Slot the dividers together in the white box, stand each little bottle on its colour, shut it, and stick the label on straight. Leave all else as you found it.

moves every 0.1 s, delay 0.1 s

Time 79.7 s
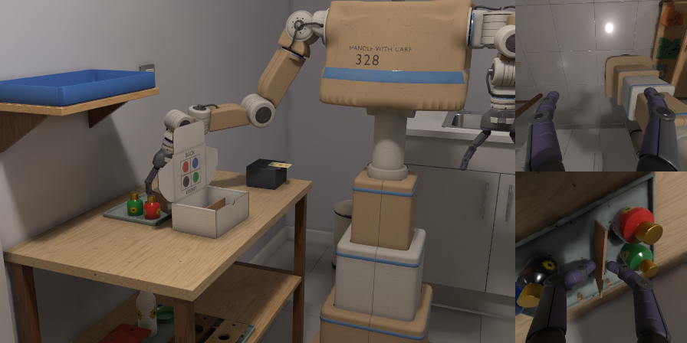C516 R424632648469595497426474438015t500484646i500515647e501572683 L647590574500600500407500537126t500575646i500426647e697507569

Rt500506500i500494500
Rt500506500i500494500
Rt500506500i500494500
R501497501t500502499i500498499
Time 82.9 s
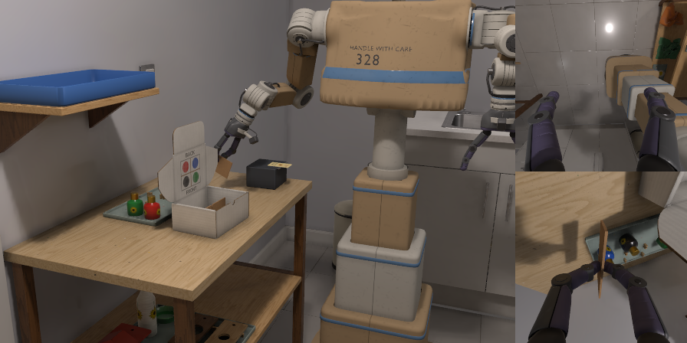C516 R472612680450587503444471423000t500493645i500506646e537564735 L647590574500600500407500537126t500575646i500426647e697507569

R532501460497495489500
R525496457496495490500
R518491454496494492500
R510488453496494494500
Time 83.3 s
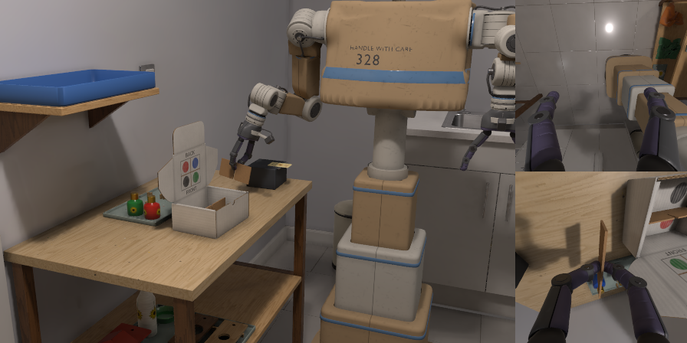C516 R484613663463593497445475420000t500493645i500506646e543574720 L648590574500600500407500537126t500575646i500426647e697507569

R499487454497493495500
R489488454498493497500
R481492455500494497500
R474496457502494497500
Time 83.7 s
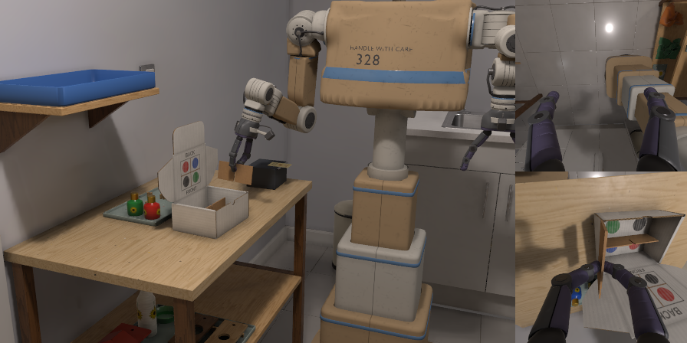C516 R484608639471595489453476415000t500493645i500506646e536581700 L648590574500600500407500537126t500575646i500426647e697507569

R471501460506495496500
R471505464508496495500
R477505474507497496500
R485503484504498498500
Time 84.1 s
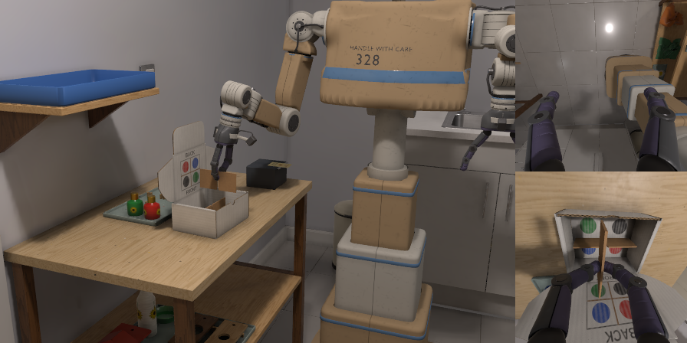C516 R472609623478598497457488410000t500493645i500506646e521579678 L647590574500600500407500537126t500575646i500426647e697507569

R493500493
R498499499
hold
R500499501500500500500
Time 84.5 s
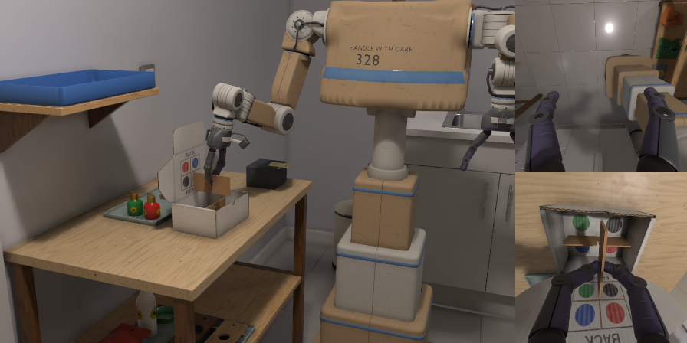C516 R469610620479598499458490410000t500493645i500506646e516577673 L648590574500600500407500537126t500575646i500426647e697507569

hold
hold
hold
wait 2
R500499502
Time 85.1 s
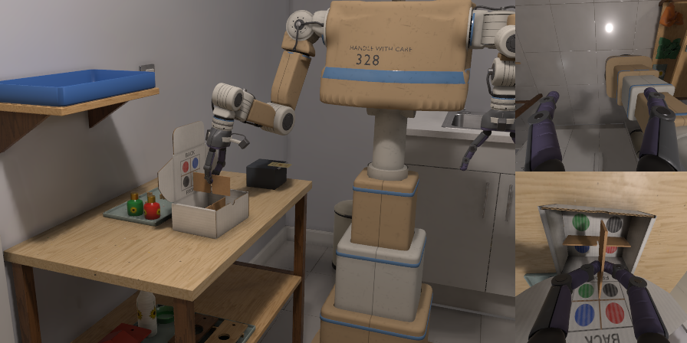C516 R469610619479598499458491410000t500493645i500506646e516577673 L648590574500600500407500537126t500575646i500426647e697507569

hold
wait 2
R500503501
R500507501
R500512501
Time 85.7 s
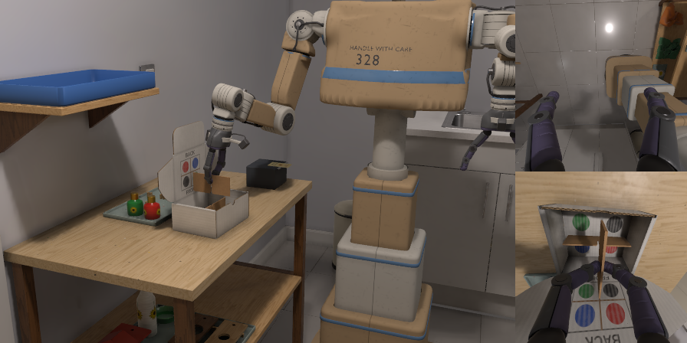C516 R468611620479598499458490410000t500493645i500506646e516577673 L648590574500600500407500537126t500575646i500426647e697507569

R500516501501500500500
R500514501
R500510501
R500508501
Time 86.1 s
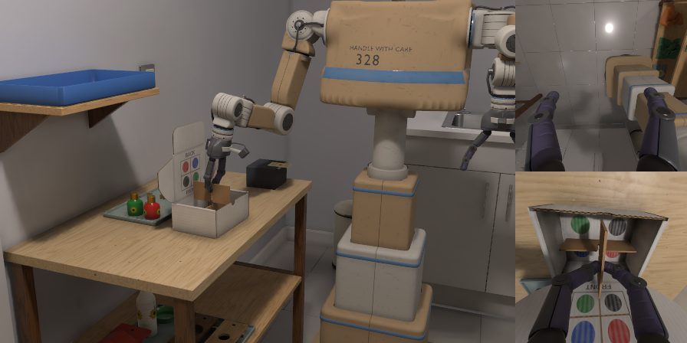C516 R468617620480598500458492410000t500493645i500506646e516577675 L648590574500600500407500537126t500575646i500426647e697507569

R500506501
R500506501
R501508501
R501509501
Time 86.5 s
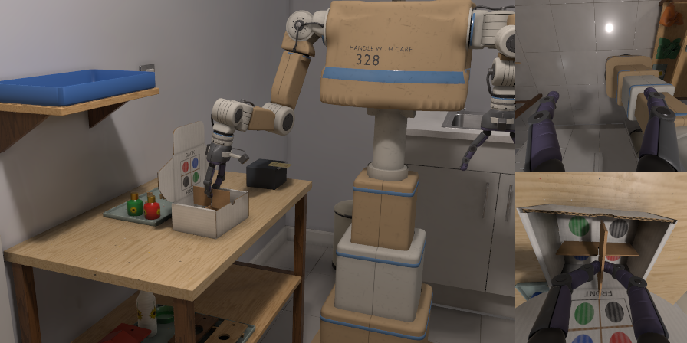C516 R468621619479598500458492410000t500493645i500506646e516577675 L648590574500600500407500537126t500575646i500426647e697507569

R500511501
R500510501
R500506501t500514493i500477487
R500503501t500505498i500492497
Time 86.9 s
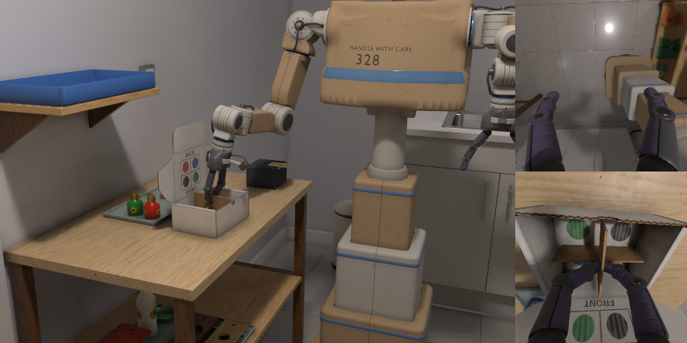C516 R468626619479598500458492410000t500493645i500506646e516577676 L648590574500600500407500537126t500575646i500426647e697507569

Rt500499500i500501500
Rt500496500i500502500
Rt500494500i500504499
Rt500492502i500506500
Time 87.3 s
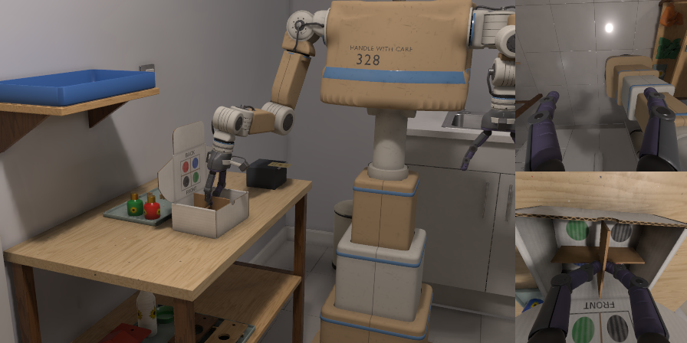C516 R468626619479598500458491410000t500493644i500509646e516577676 L648590574500600500407500537126t500575646i500426647e697507569

Rt500490502i500507500
Rt500489503i500506501
R501499502t500489503i500502500
R501494502t500491503i500499500
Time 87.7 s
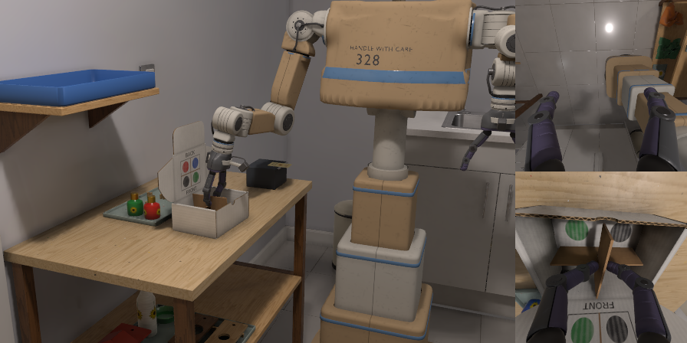C516 R468626619479598500458491410012t500487644i500515646e516577676 L648590574500600500407500537126t500575646i500426647e697507569

R500488502t500493503
R500482501t500500501
R500480501t500506499i500496500
R500484500t500508499
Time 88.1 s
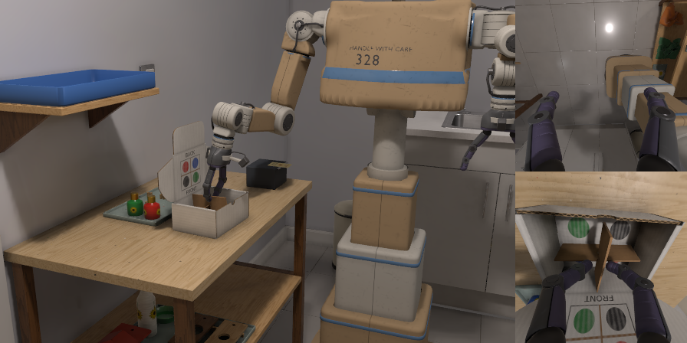C516 R468622620480598500458491410020t500479647i500515646e516577676 L647590574500600500407500537126t500575646i500426647e697507569

R499491499t500507499i500496500
R498495498t500506499i500496500
R498498497t500506500i500496501
Rt500505500i500496500
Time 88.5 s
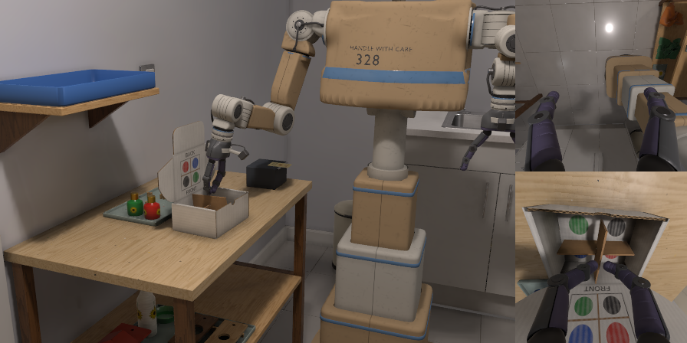C516 R468618619480598500458491409006t500488646i500510646e516577674 L648590574500600500407500537126t500575646i500426647e697507569

Rt500505500i500495500
R500499501t500502499i500496498
Rt500509496i500486494
Rt500510495i500485493
R497500502t500503499i500495498
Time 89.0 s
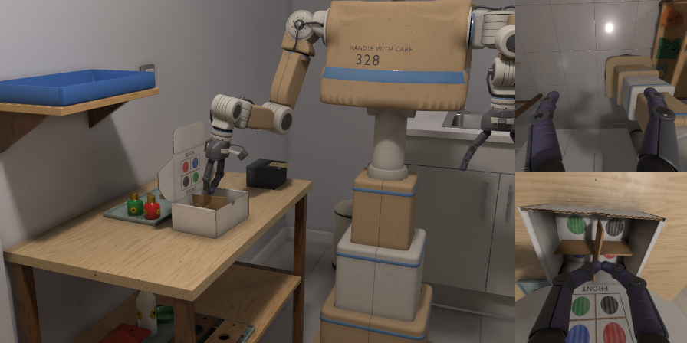C516 R468618618479598500458491410000t500493646i500506646e515577673 L648590574500600500407500537126t500575646i500426647e697507569

R494503502t500502499
R495506502i500496498
R498509501
R501510501i500496498
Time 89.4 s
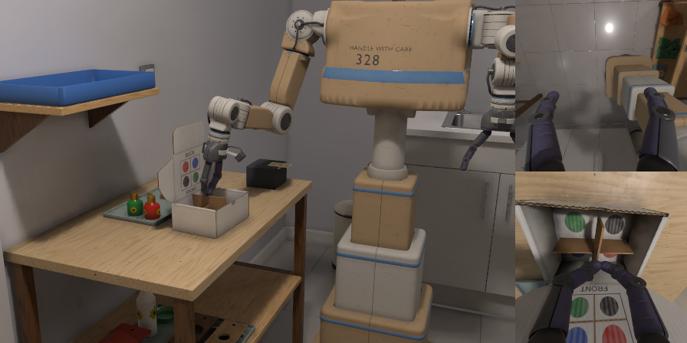C516 R466619618480598500458491410000t500493646i500506646e515576673 L648590574500600500407500537126t500575646i500426647e697507569

R502511500t500505498i500492497
R502512500t500502499i500496498
R502512499t500505498i500491496
R501510500t500501499i500496498
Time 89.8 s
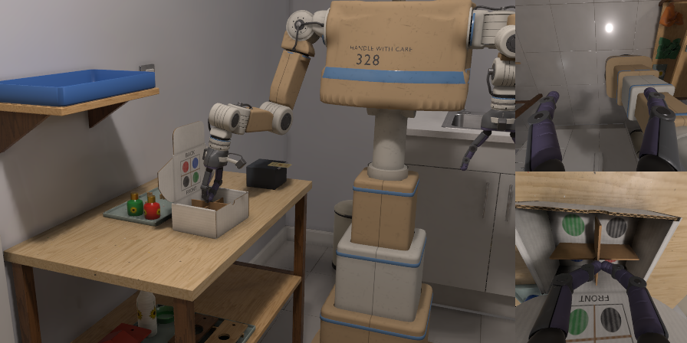C516 R466624618480598500458492410000t500493645i500506646e515577674 L648590574500600500407500537126t500575646i500426647e697507569

R500506500t500503498i500495497
R501505502t500502499i500498499
Rt500508496i500488494
R500505501t500510495i500485493
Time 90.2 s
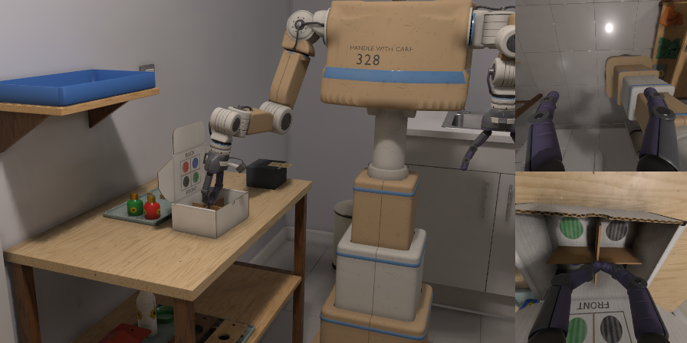C516 R467626618479598500458491410000t500493645i500506645e514577675 L648590574500600500407500537126t500575646i500426647e697507569

hold
Rt500510495i500484493
Rt500504498i500493497
R500503502t500499500i500500501
R500498502
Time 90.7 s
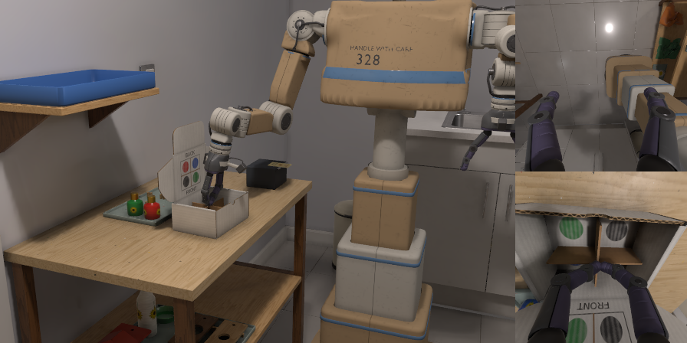C516 R467627617479598500458491410000t500493644i500505644e514577675 L648590574500600500407500537126t500575646i500426647e697507569

R501492502t500501500i500499500
R500486502t500504498i500494497
R500482501t500509496i500488494
R501481501t500503498i500495497
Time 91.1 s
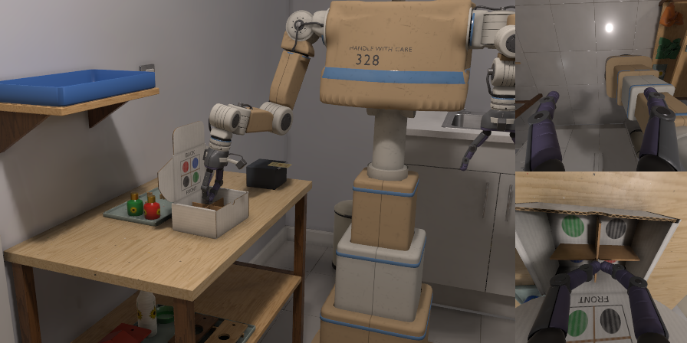C516 R467623618480598500458491410000t500492644i500505645e515577674 L647590574500600500407500537126t500575646i500426647e697507569

R501482501t500496501i500504501
R501491498499501500500t500490502i500512502
R503502495499501499500
R506506496501502497500
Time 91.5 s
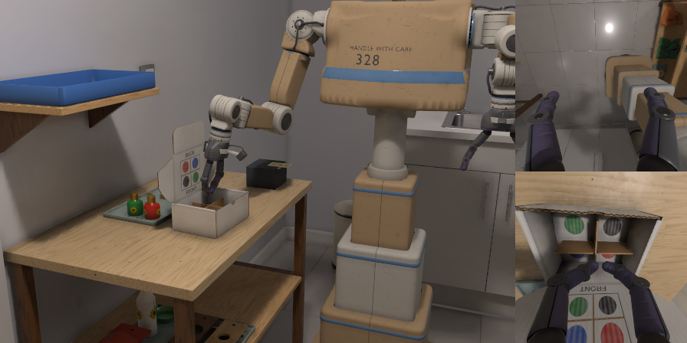C516 R467618617480598499458491410009t500486645i500512646e515576673 L648590574500600500407500537126t500575646i500426647e697507569

R508506498503503495500
R507503501504502495500i500501500
R505500504504502496500t500501500
R503498504502501498500i500499500
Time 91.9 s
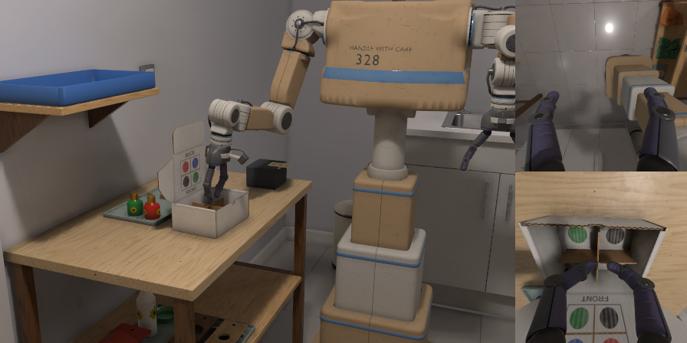C516 R470621616486599505454498411018t500483646i500517647e515576670 L648590574500600500407500537126t500575646i500426647e697507569

hold
hold
hold
R500505501
R501510502
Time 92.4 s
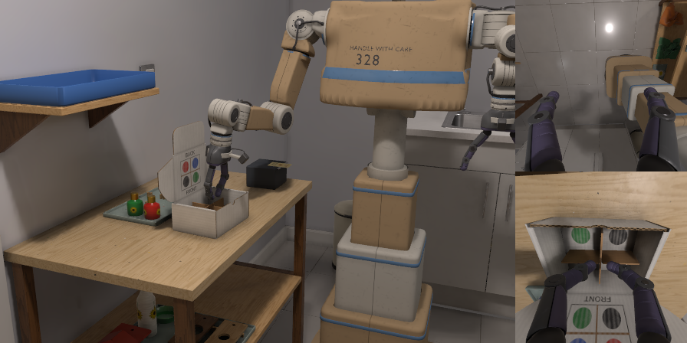C516 R471620617487599506454499411016t500484646i500516647e515575669 L648590574500600500407500537126t500575646i500426647e697507569

R501513503500500499500
R501514502
R501512501500500500500
R500510501
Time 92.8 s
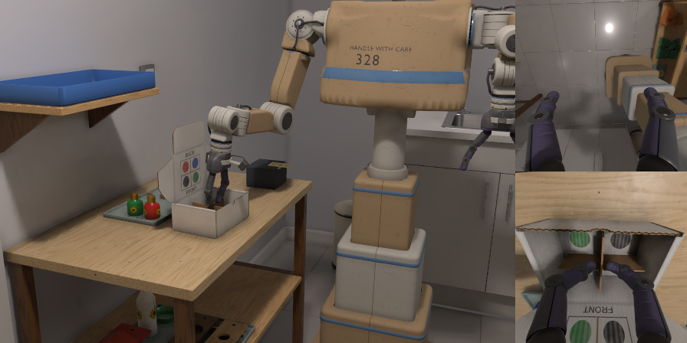C516 R471626617488599506454500411016t500484646i500516647e515576670 L648590574500600500407500537126t500575646i500426647e697507569

R500508501
R500506501
hold
R500500502
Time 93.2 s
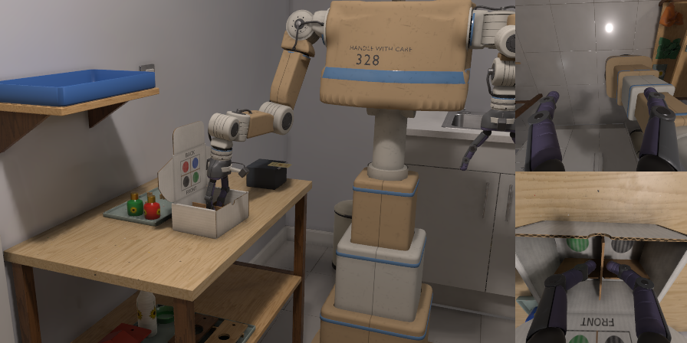C516 R471631617488599506454500411016t500484646i500516647e515576670 L648590574500600500407500537126t500575646i500426647e697507569

Rt500505500i500495500
hold
Rt500505500i500495500
Rt500505500i500495500
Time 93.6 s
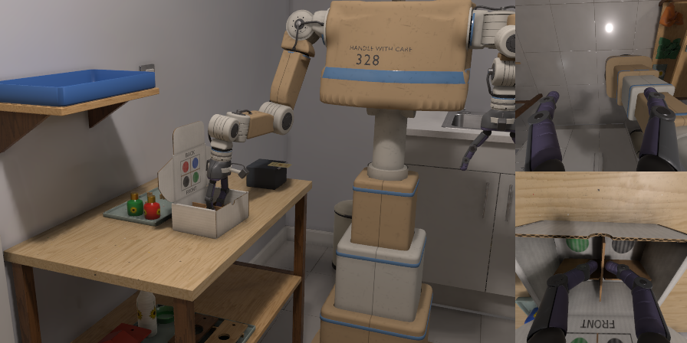C516 R471631617488599506454500411009t500488646i500513647e515576671 L648590574500600500407500537126t500575646i500426647e697507569

Rt500505500i500495500
Rt500505500i500495500
Rt500502499i500496498
Rt500506496i500489494
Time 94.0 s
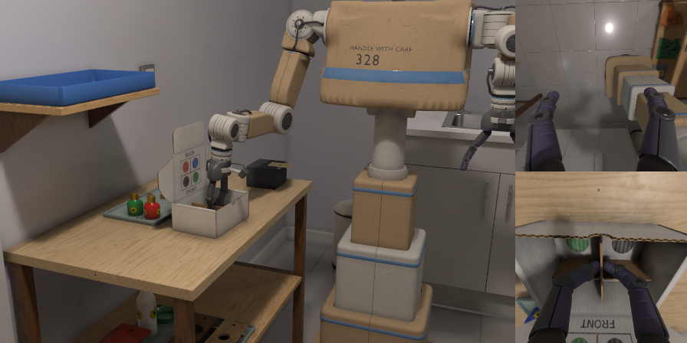C516 R471631617488599506454500411000t500492647i500509647e515576671 L648590574500600500407500537126t500575646i500426647e697507569

Rt500511494i500482491
Rt500512494i500482491
Rt500512494
R501498501
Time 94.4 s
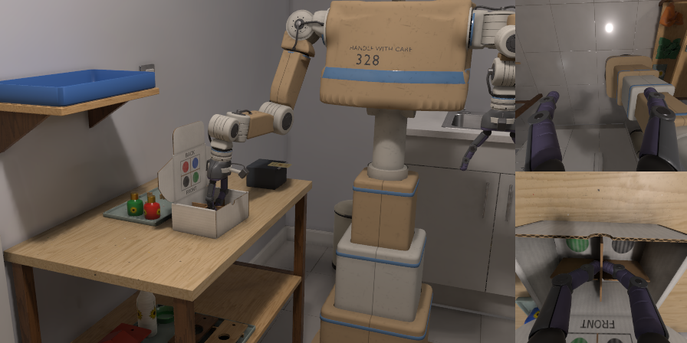C516 R471631617488599506454500411000t500493645i500507646e515576671 L648590574500600500407500537126t500575646i500426647e697507569

hold
R502499501
R502499501
R502499501
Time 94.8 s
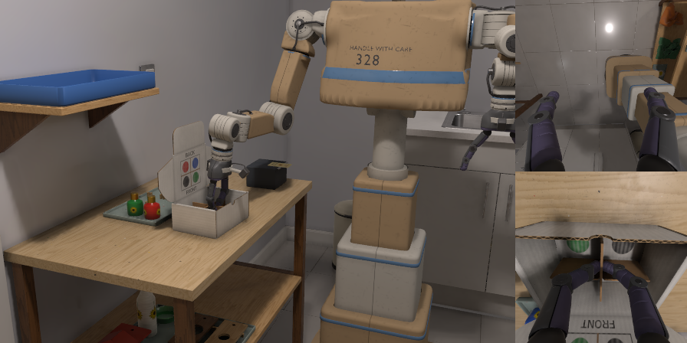C516 R472631617488599506454500411000t500493645i500507646e515576671 L648590574500600500407500537126t500575646i500426647e697507569

Rt500509496i500487494
Rt500503499i500495498
Rt500499500i500501500
Rt500497500i500503500
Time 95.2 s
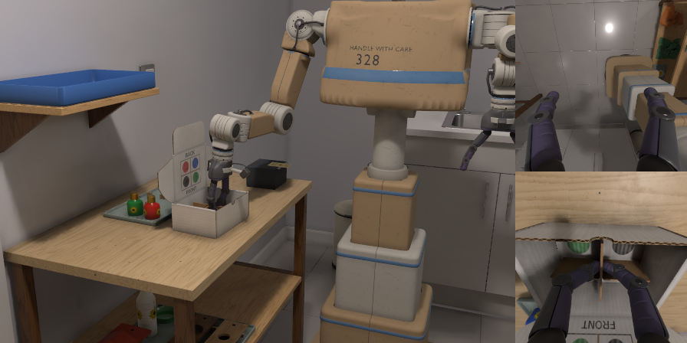C516 R472631617488599506454500411000t500492646i500508646e516576671 L648590574500600500407500537126t500575646i500426647e697507569

Rt500495500i500504500
hold
Ri500503500
Rt500498500i500502500
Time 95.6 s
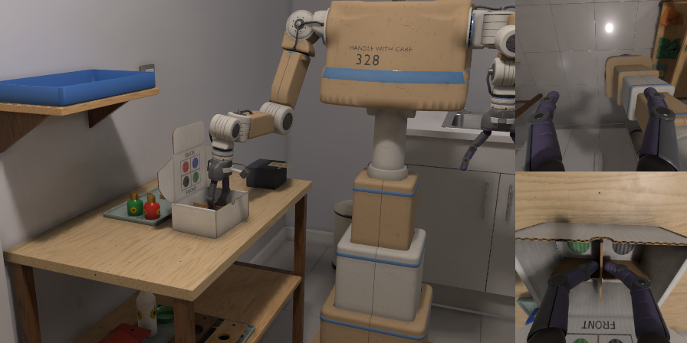C516 R472631617488599506454500411009t500487646i500512646e516576671 L648590574500600500407500537126t500575646i500426647e697507569

Ri500502500
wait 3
R501495501t500497500i500503500
R501490501t500494500i500506500
R501486501
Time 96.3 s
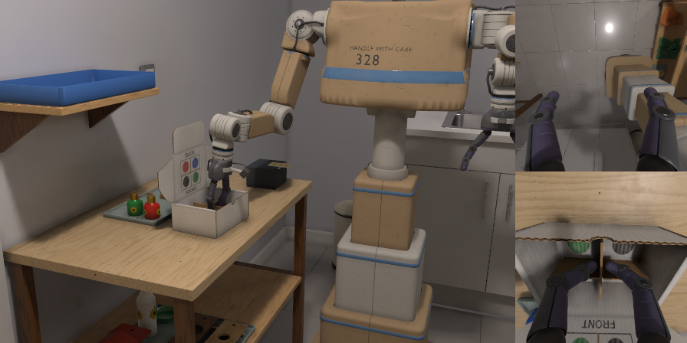C516 R472630617488599506454500411013t500485646i500514646e516576671 L648590574500600500407500537126t500575646i500426647e697507569

R501483501
R500481501
R500481502t500494500i500506500
R502486508500499501500t500494500i500506500
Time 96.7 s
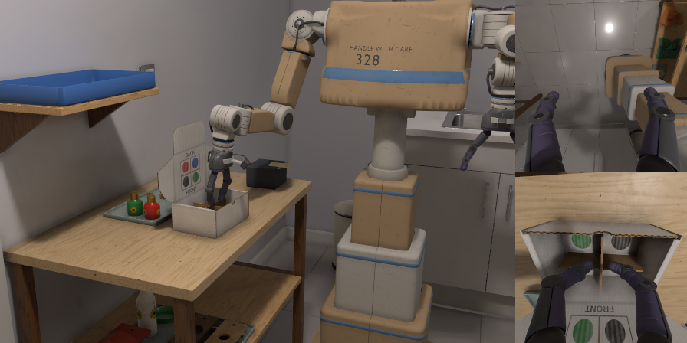C516 R472623617488599506454500411023t500480646i500520646e516576670 L648590574500600500407500537126t500575646i500426647e697507569

R504491517499498503500t500495500i500505500
R506491531497497506500
R508489542496497507500
R510489549497497507500
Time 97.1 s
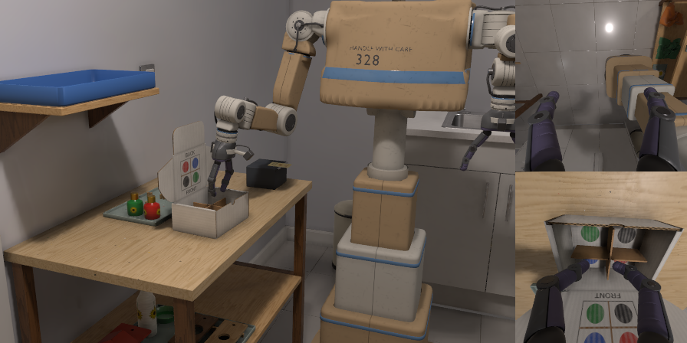C516 R473619624483598503457495410035t500474646i500525647e519579678 L648590574500600500407500537126t500575646i500426647e697507569

R510492551498496507500
R510496551500496506500e529500543
R510499551502497505500
R508502552504497504500
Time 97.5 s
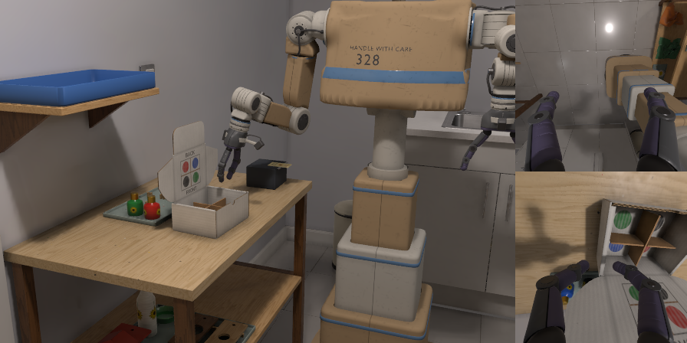C516 R478615646473596498463488408036t500474646i500526647e532581698 L648590574500600500407500537126t500575646i500426647e697507569

R505504552505498503500
R499505550505498503500
R490505548506498503500
R479504540506499503500
